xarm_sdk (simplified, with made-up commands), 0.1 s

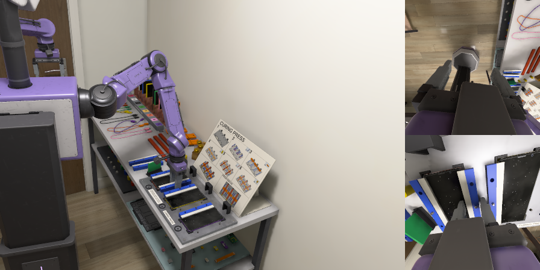R 83 -537 21, 0 0 -100, -97 -23 0, 36. L 515 -46 374, 0 0 -100, 0 -100 0, 94. Base. Camera -1060 -198 923, 82 -32 -48, -32 -94 9
right.set_servo_cartesian([83.4, -537.1, 21.0, 180.0, 0.0, -77.0])
right.set_gripper_position(327)
left.set_servo_cartesian([515.1, -45.6, 373.8, 180.0, 0.0, 0.0])
left.set_gripper_position(850)
base.move(0.0, 0.0, 0.0)

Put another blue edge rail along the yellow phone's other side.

right.set_servo_cartesian([83.5, -536.6, 37.8, 179.9, 0.0, -77.0])
left.set_servo_cartesian([515.1, -45.7, 373.8, 179.9, 0.0, 0.0])
base.move(0.1, 0.0, 0.0)
